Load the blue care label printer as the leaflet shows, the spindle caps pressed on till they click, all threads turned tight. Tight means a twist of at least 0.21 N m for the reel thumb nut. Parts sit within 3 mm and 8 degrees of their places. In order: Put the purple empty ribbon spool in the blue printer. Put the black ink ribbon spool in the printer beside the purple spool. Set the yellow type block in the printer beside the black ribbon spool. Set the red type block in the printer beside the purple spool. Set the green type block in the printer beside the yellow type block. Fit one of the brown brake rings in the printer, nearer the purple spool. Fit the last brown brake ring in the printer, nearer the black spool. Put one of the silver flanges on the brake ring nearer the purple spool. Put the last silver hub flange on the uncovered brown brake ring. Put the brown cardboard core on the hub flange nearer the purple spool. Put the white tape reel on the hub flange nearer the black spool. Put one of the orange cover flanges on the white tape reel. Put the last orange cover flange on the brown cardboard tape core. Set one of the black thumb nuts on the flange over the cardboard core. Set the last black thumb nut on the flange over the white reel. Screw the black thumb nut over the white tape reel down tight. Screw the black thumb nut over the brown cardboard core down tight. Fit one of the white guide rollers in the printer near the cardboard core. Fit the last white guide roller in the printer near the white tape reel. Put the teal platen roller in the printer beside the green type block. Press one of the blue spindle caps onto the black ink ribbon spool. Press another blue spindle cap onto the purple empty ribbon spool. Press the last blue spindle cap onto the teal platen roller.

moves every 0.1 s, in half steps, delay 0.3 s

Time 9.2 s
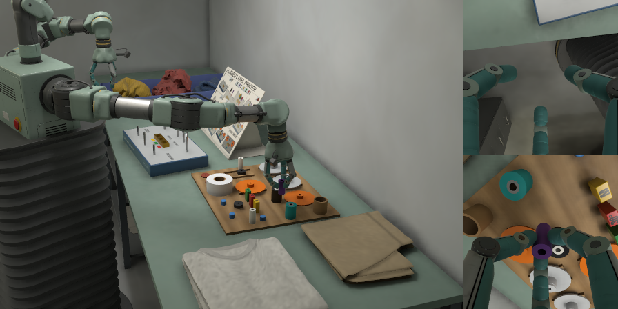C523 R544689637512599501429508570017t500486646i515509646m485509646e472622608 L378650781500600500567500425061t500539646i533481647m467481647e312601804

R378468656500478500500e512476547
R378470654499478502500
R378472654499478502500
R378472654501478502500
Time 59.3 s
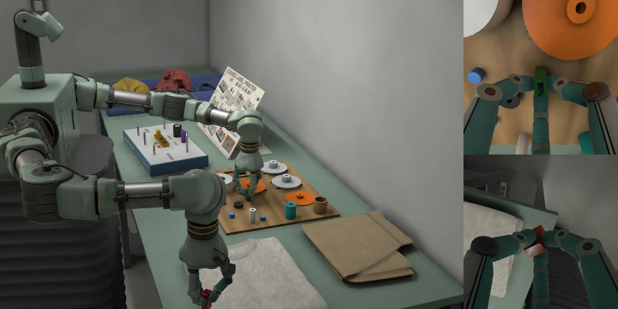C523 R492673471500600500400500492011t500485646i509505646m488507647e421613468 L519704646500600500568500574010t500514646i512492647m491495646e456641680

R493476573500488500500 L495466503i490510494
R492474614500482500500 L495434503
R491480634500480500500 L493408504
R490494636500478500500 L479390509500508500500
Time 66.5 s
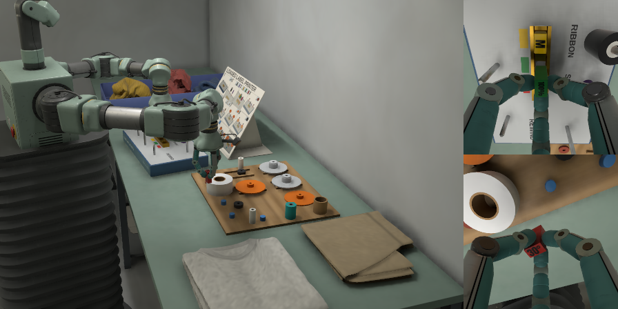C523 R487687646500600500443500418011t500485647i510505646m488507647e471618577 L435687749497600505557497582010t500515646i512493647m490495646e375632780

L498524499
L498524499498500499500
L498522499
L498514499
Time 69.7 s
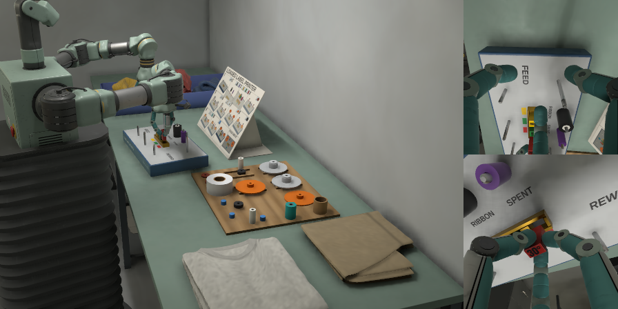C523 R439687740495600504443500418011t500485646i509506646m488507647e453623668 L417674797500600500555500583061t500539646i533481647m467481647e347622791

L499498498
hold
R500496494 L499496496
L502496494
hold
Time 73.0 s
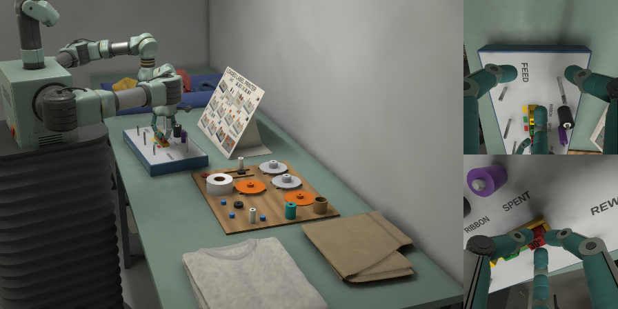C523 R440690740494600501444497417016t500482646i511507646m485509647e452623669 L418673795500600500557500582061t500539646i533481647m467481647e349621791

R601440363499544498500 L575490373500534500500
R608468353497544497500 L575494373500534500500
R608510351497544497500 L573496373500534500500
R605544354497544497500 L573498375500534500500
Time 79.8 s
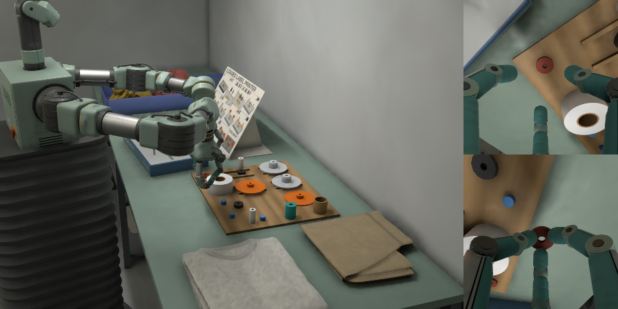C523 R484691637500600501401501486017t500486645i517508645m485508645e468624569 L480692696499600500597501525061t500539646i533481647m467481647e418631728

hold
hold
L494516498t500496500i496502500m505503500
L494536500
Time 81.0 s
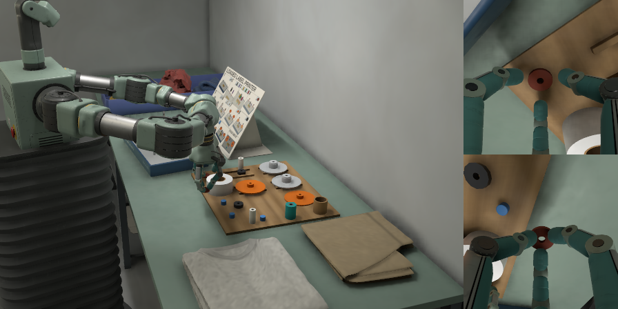C523 R484693635500600500401500486017t500486645i517508645m485508645e467625567 L481707694500600500597500525043t500530646i526485647m476486647e417640724

Lt500496500i496503500m505503500
Lt500496500i496503500m505503500
Lt500496500i496502500m505503500
Lt500496500i496502500m505503500
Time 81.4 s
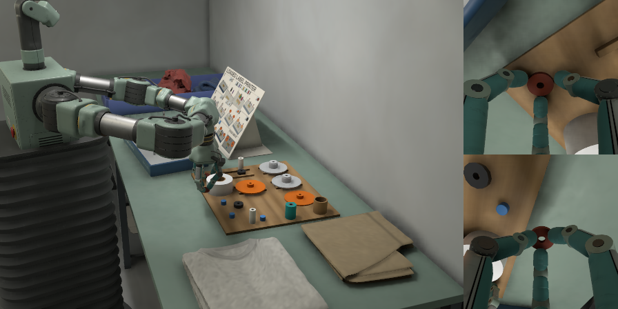C523 R484693635500600500401500486017t500486645i517508645m485508645e467625567 L481709694500600500597500525032t500525646i521488647m481489647e417642724

Lt500499500i497501499m503502499
Lt500496498i492504496m508505496
hold
Li494504497m507504496
Lt500496499i495504498
L496498501t500497499i494503498m506503497
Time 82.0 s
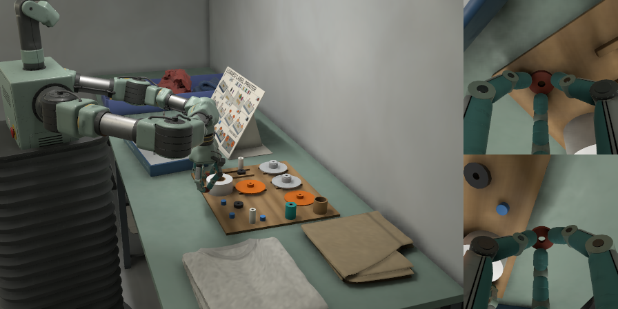C523 R484693635500600500401500486017t500486645i517508645m485508645e467625567 L481709694500600500597500525023t500522646i517490646m486492647e417642724

Lt500496499i493504497m507504497
L496496501i492504496m508504496
L495494503498500499500t500495498i491505496m509505495
L495492503t500494497i490506495m510505494
L495488503t500493497i489506495m511506494
L496484501
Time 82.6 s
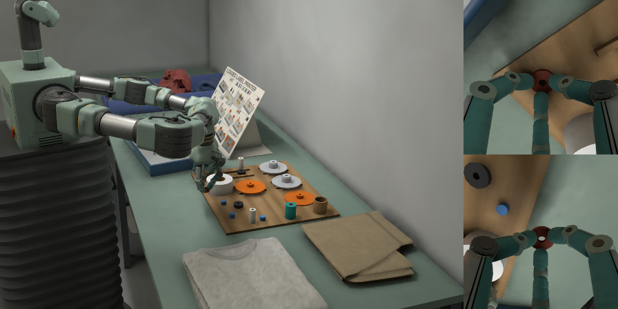C523 R484693635500600500401500486017t500486645i517508645m485508645e467625567 L481709694500600500597500525018t500519645i516491645m488493645e417641724

L496474499
L496464499
L496440499
R497494505 L495416505
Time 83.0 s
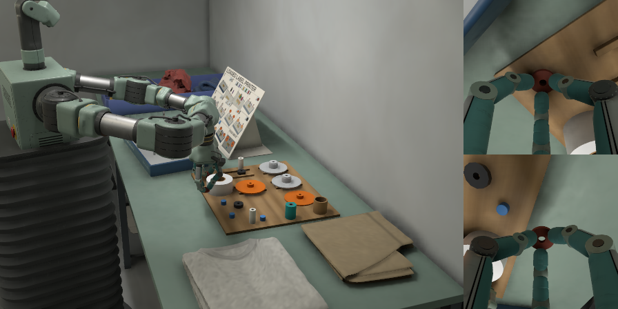C523 R484693635500600500401500486017t500486645i517508645m485508645e467625567 L481707694500600499597500525018t500519645i515491646m488494646e417641725

R490482528 L485396527e496446536
R484466558 L469388554
R474454597 L451382588
R468450626 L441380613
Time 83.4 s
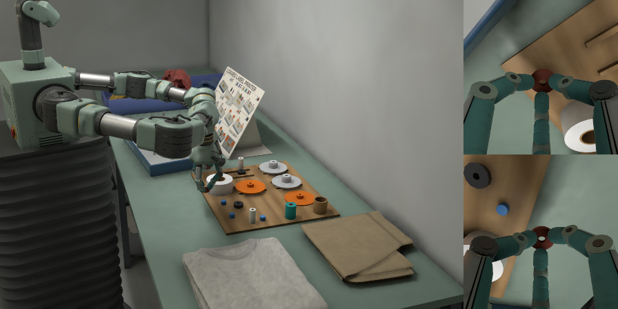C523 R484693635500600500401500486017t500486645i517508645m485508645e467625567 L481699694500600499597500525018t500519645i515491646m487494646e417637726

R464452643 L432390631
R463454652 L424408643
R463456654 L418438652
R461458653 L413464661
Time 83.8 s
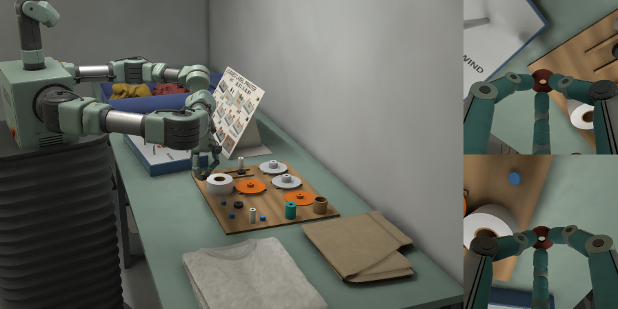C523 R481687646500600500401500486017t500486645i517508645m485508645e471623577 L476683705501600500597499525018t500519645i515491646m487494646e413627740

R460460655500500500500 L410484666
R460462657 L409494670e395500604
R460466657 L409498670
R460468657 L411502671
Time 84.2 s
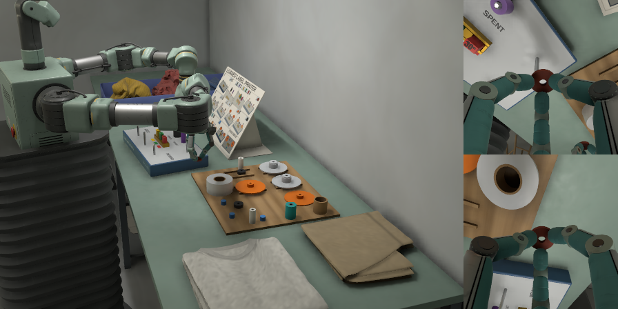C523 R476681670500600500401500486017t500486645i517508645m485508645e476620600 L464672727501600499597499525018t500519645i515491646m487494646e401619760

R460472655 L411506669
R461474653 L412508667
R464486642 L420510652
R467498624 L429512634
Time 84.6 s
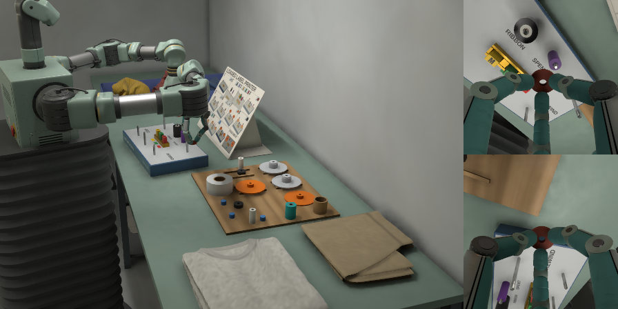C523 R470676694500600499401500486017t500486645i517508645m485508645e475617624 L451671754501600499597500525018t500519645i515491646m487494646e383618776

R475510595 L446516601
R483516564 L460516570
R491512533 L478512537
hold
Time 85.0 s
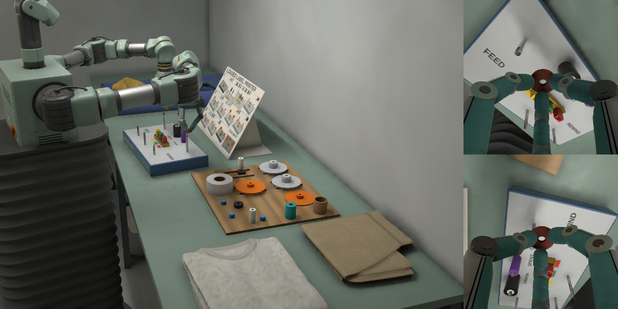C523 R464674719500600499401500486017t500486645i517508645m485508645e467615647 L437674781500600499597500525018t500519645i515491646m487494646e367618785

R498500501
hold
hold
hold
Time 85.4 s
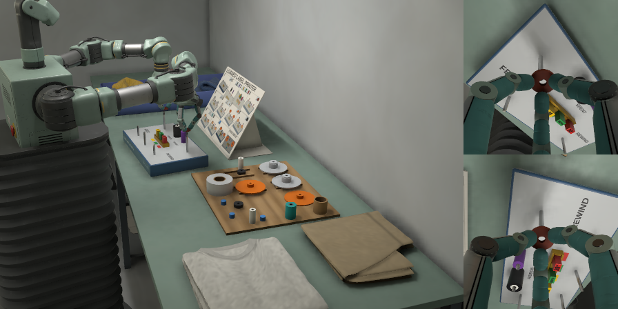C523 R462676726500600500401500486017t500486645i517508645m485508645e462616655 L433676788500600499597500525018t500519645i515491646m487494646e362619787

hold
hold
R500498494 L502496494
hold
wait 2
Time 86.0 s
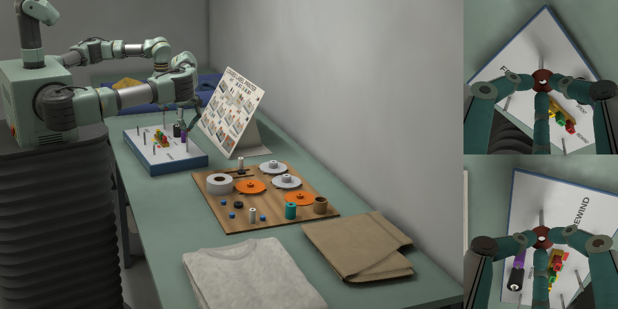C523 R462676726500600500401500486017t500486645i517508645m485508645e462616655 L433676788500600499597500525018t500519645i515491646m487494646e362619787

hold
R499498496 L495498497
R499502496 L491498494502500499500
R499506496 L491500494
R499510496 L493502494
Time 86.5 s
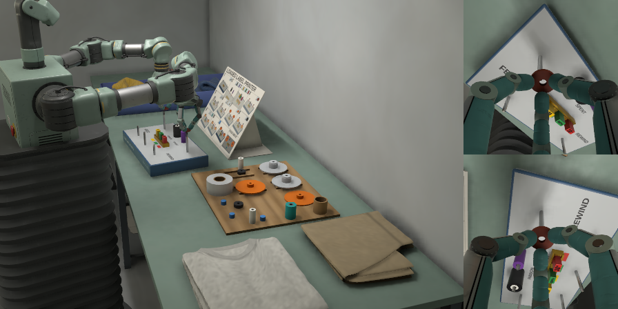C523 R462676726500600500401500486017t500486645i517508645m485508645e463616655 L433676788500600499597500525018t500519645i515491646m487494646e362619787

R499512496 L497506497
R499514496 L499510498
L499514498
R499506498 L499514498
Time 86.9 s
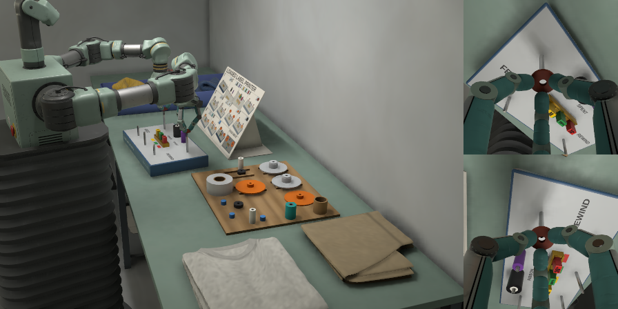C523 R462677726500600500401500486017t500486645i517508645m485508645e463617655 L432676787501600500597499525018t500519645i515491646m487494646e361619787

hold
hold
hold
hold
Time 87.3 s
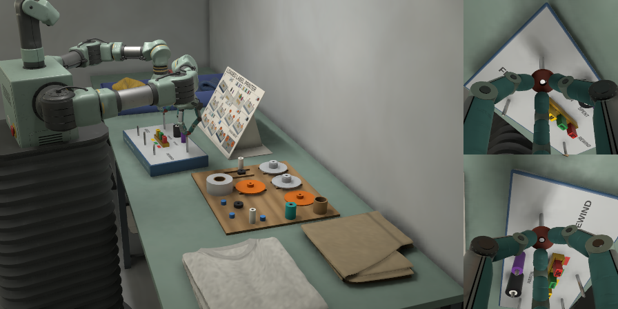C523 R463679726500600500401500486017t500486645i517508645m485508645e463618655 L432678787501600500597499525017t500519645i515491646m487494646e361620787

R499520496 L499520496
R499544496 L499544496
R499566496 L499566498
R499572498 L499574498
R499574498 L499574498
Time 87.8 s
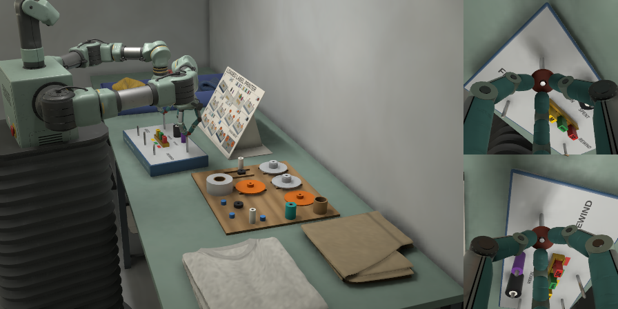C523 R462680726500600500401500486017t500486645i517508645m485508645e463618655 L432680787501600500597499525017t500519645i515491646m487494646e361621787

R499570496 L499570498
R499554496 L499554498
R499534496 L499532498i490506494
L501514498
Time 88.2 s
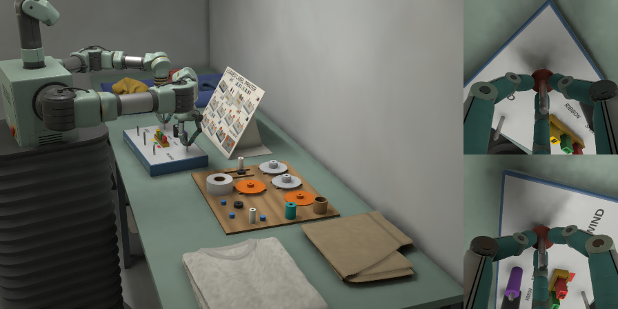C523 R463692726500600500401500486017t500486645i517509645m485508645e462625655 L432692787500600500597500525017t500519645i514491645m488494645e361627787

hold
hold
hold
R499500498t500507497 L499498498
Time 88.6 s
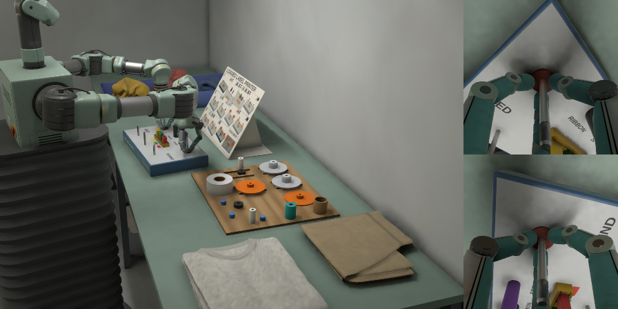C523 R463698726500600500401500486017t500486645i517509645m485508645e462630655 L432698787501600500597499525017t500519645i514491645m488494645e361631787

Rt500499499i496499497m503498497 Lt500506501i502499500m498498500
R499490498t500485501i509506500m490506500 L499490498t500529504i526485504m473483504
R499474498t500478502i517511502m481511502 L499474498t500542502i540477502m458475502
R499440496t500477502i518511503m481512503 L499440496t500537501i539477500m462478501e504478501
R499410496i512507501m487508501 L499408496t500524498i525486497m473485497
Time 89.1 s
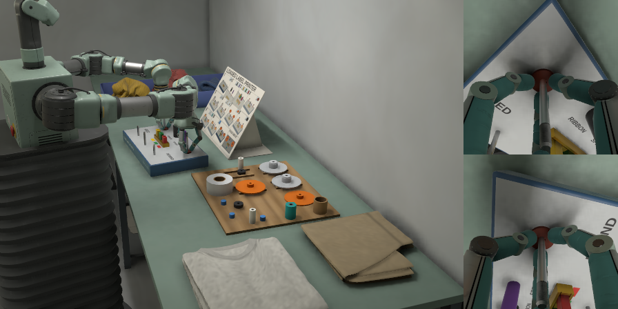C523 R462698726500600500401500486018t500485645i516508645m485508645e462631655 L432698787501600500597499525020t500521645i515491645m487493645e361631786

R499386496 L499384496
R501378490 L499378496
R513396460499502502500 L499402498
R528422418 L499434496499500502500m499499500
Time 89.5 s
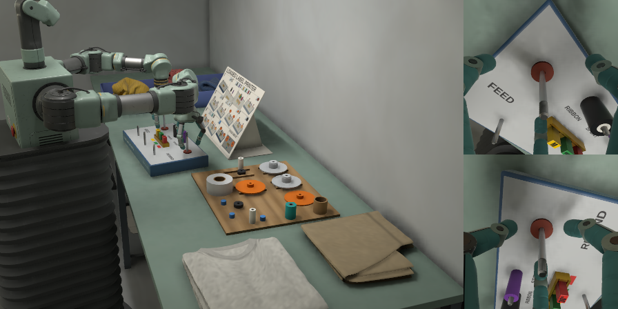C523 R463690726500600500401500486062t500461647i533519647m466520647e463626655 L432690787501600500597499525113t500565648i556468647m445469648e361629787

R546450374499504502500 L499464496
R557466341500504500500 L499480496
R562478324500506500500e553492334
R563482318e541496331
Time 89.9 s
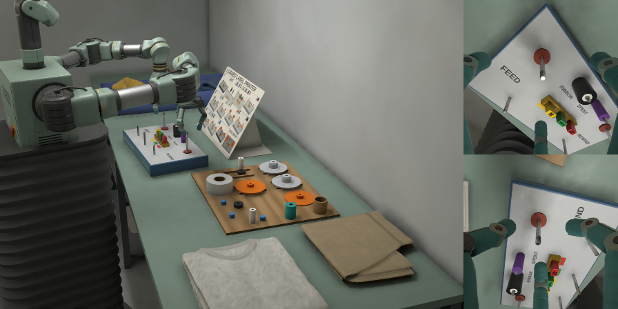C523 R464675722500600500401500486065t500460647i535520646m465520646e465615651 L432676788501600500597499525120t500568647i559466646m441466647e361620787

R563488318499506502500e529504332
R563490318
R565496319498506501500
R566500317
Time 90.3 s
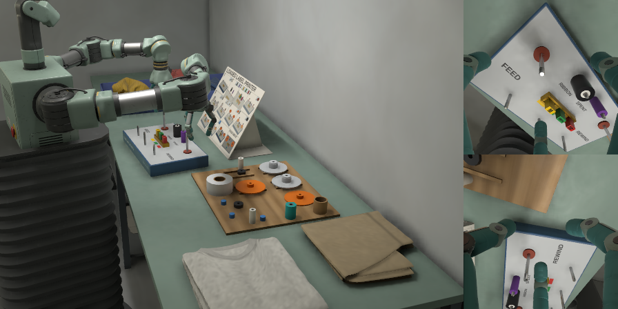C523 R475671693500600500401500489065t500460647i535520646m465520646e474613626 L432674787500600500597500525120t500568647i559466646m441466647e361618787

R566502317498506499500
R563504318
R557508333500504500500
R550512352500504500500
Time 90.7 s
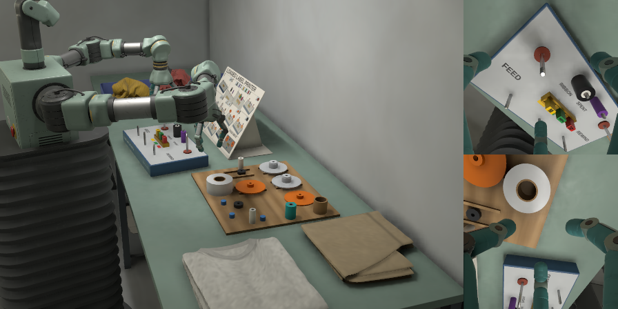C523 R484670669500600500400500492065t500460647i535520646m465520646e476613599 L432674787500600500597500525120t500568647i559466646m441466647e361618787

R538514388500506500500
R528516420
R514510456
R506506479498502499500
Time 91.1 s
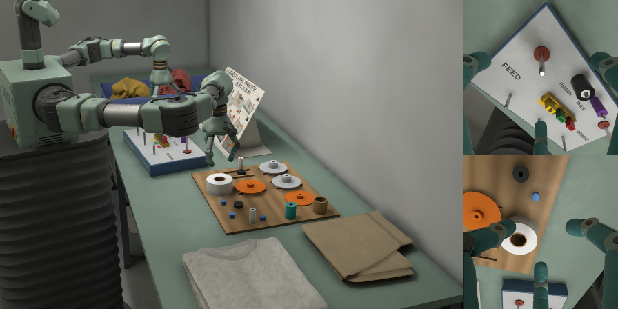C523 R494672643500600500400500494065t500460647i535520646m465520646e471614576 L432674787500600500597500525120t500568647i559466646m441466647e361618787

L498498499
hold
hold
hold
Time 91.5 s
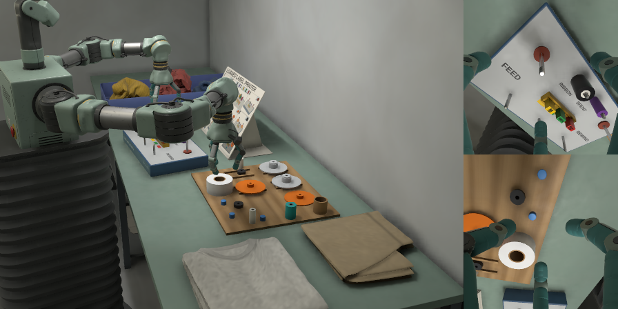C523 R498674633500600500400500496065t500460647i535520646m465520646e468615569 L432674787500600500597500525120t500568647i559466646m441466647e361618787

hold
hold
R496498501
L496498501
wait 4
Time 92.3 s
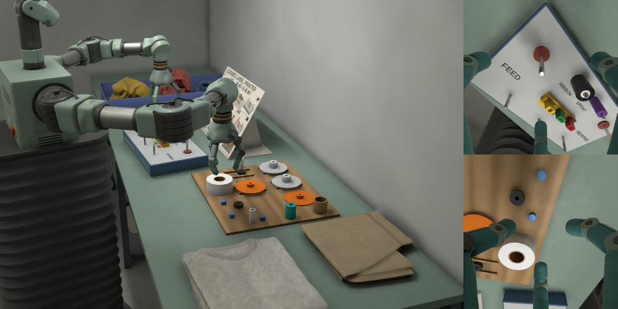C523 R498674633500600500400500496065t500460647i535520646m465520646e468615569 L432674787500600500597500525120t500568647i559466646m441466647e361618787

B500500503
B500502512
B500504525
R497496503 B501505539
B501507552
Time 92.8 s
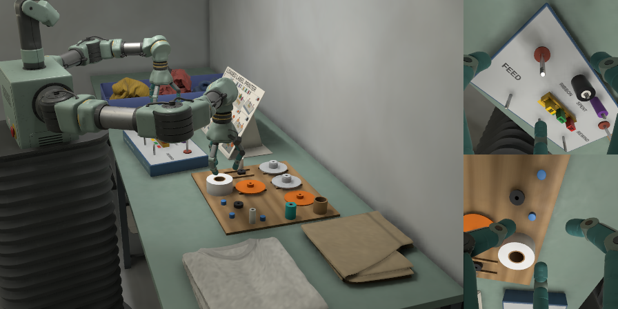C523 R498674633500600500400500496065t500460647i535520646m465520646e468615569 L432674787500600500597500525120t500568647i559466646m441466647e361618787

B501508563
B500510572
B500510578
L497496497 B500511582
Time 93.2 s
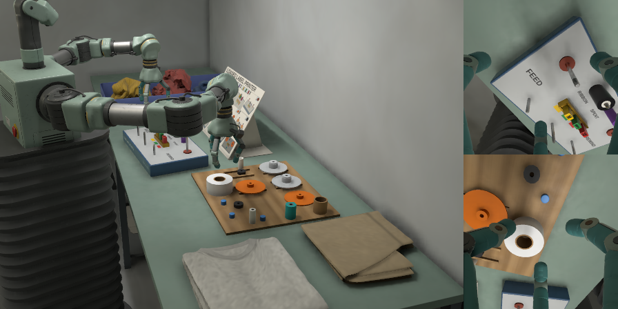C523 R498674649500600500401500487065t500460647i535520646m465520646e474615583 L418674796500600500594500534120t500568647i559466646m441466647e347618789

B500511583
B500511582
B501511578
B501510571
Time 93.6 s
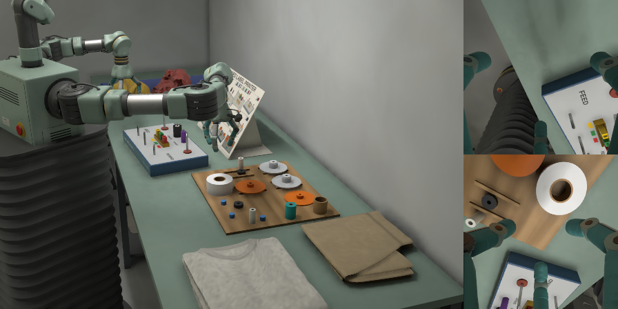C523 R493674684500600500406500466065t500460647i535520646m465520646e483615613 L383674811500600500585500553120t500568647i559466646m441466647e316618789

B501508561
B500506550
B500505538
B500504524
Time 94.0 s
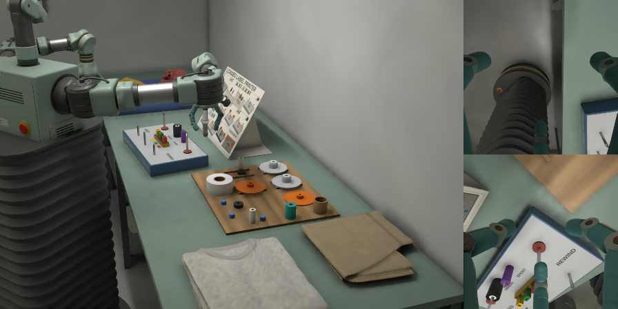C523 R479674717500600500415500447065t500460647i535520646m465520646e486615647 L345674818500600500571500570120t500568647i559466646m441466647e284618783

B500502511
hold
hold
hold
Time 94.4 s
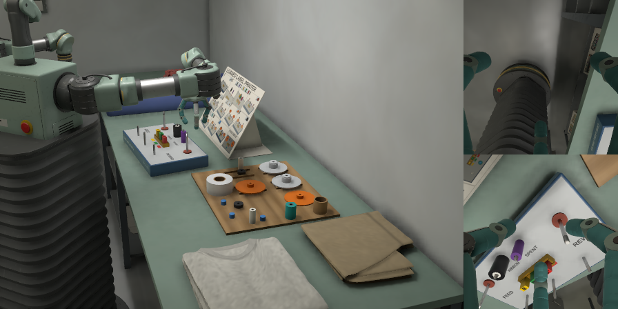C523 R470674733500600500422500438065t500460647i535520646m465520646e484615664 L325674818500600500563500578120t500568647i559466646m441466647e268618776

hold
hold
R503496495
R536492472501502498500
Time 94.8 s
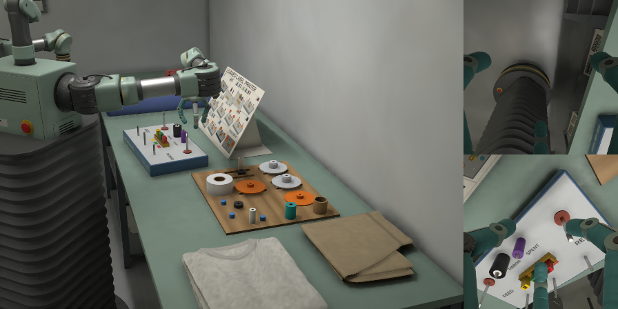C523 R470674734500600500422500437065t500460647i535520646m465520646e484615665 L325674818500600500563500578120t500568647i559466646m441466647e268618776

R579490445501506496500
R619496418502508494500
R643506400502510494500
R653518392502510494500
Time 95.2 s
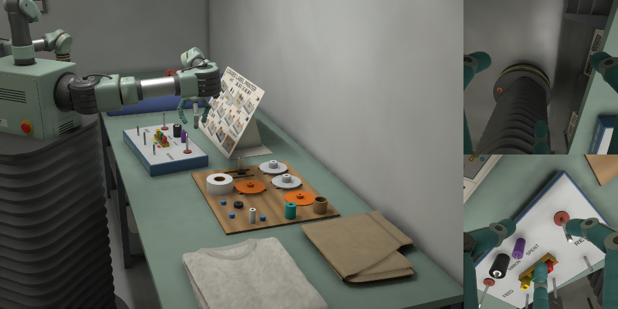C523 R470674734500600500422500437065t500460647i535520646m465520646e484615664 L324674819500600500563500578120t500568647i559466646m441466647e268618776

R656526389502510492500
R658532391502510492500
R656534391502510492500
R656536391502510492500
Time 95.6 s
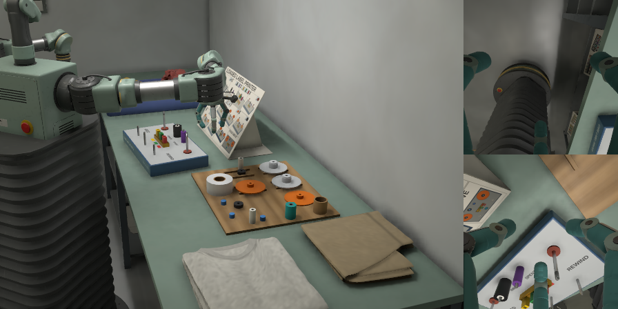C523 R487674723502600500420502441065t500460647i535520646m465520646e486616649 L325674818500600500563500578120t500568647i559466646m441466647e268618776

R656538391502510492500
R656540391502510492500
R653542394502510492500
R641544399503510490500
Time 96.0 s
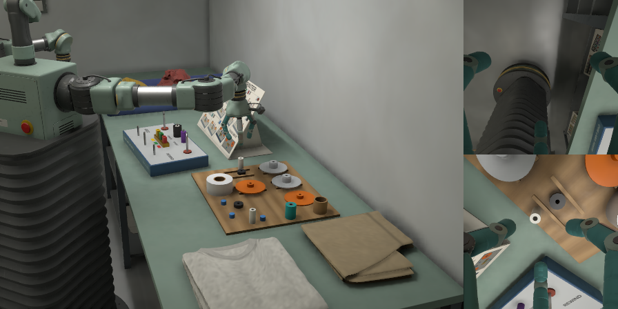C523 R512679706505600501417505445065t500460647i535520646m465520646e486619637 L325674818500600500563500578120t500568647i559466646m441466647e268618776

R625544411503510490500
R595538432503510490500
R566530454502508492500
R536518474502506494500
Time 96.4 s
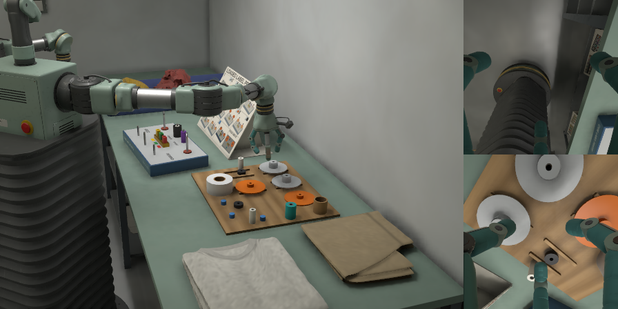C523 R539687688509600502414509450065t500460647i535520646m465520646e486621635 L325674818500600500563500578120t500568647i559466646m441466647e268618776

R516508488
hold
hold
hold
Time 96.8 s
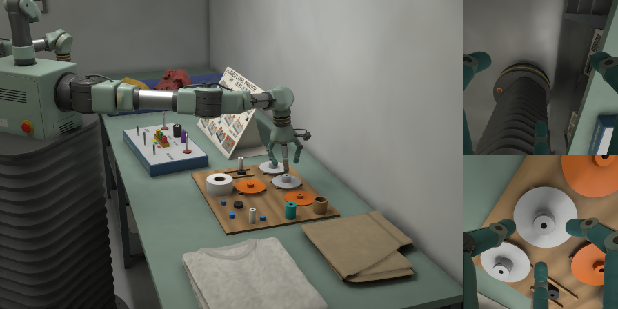C523 R553693679512599503412512454065t500460647i535520646m465520646e486624640 L325674818500600500563500578120t500568647i559466646m441466647e268618776

hold
hold
R494496500
hold
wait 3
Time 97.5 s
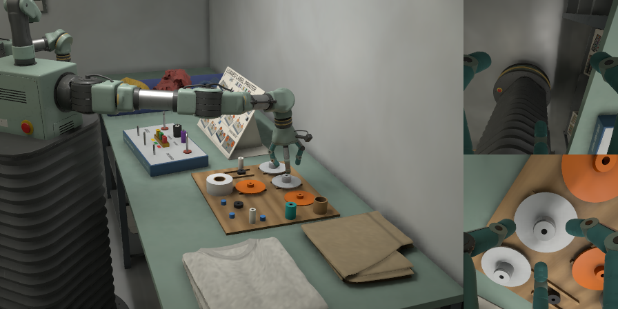C523 R554694678513599503412513455065t500460647i535520646m465520646e486625640 L325674818500600500563500578120t500568647i559466646m441466647e268618776

R496512499t500505500i496498500m504498500
R496526499
R496542499499500502500t500505500i496498500m504498500
R496546499t500506500i496498500m504498500
R494542498t500505500i496498500m504498500
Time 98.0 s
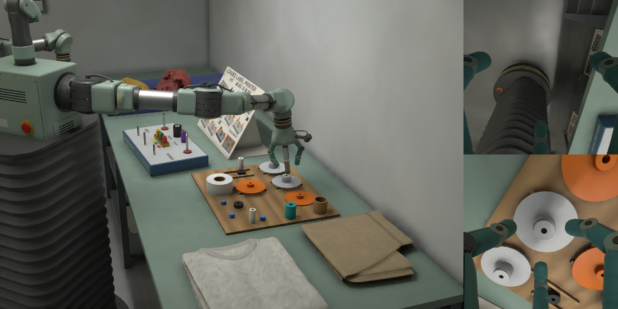C523 R553694679513599503412513455063t500461647i534520646m465520646e486625639 L325674818500600500563500578120t500568647i559466646m441466647e268618776

R494536498498500501500t500505500i496498500m504497500
R494524498t500505500i496498500m504497500
R497516497t500505500i496498500m504498500
R496508499500500500500t500505500i496498500m504498500
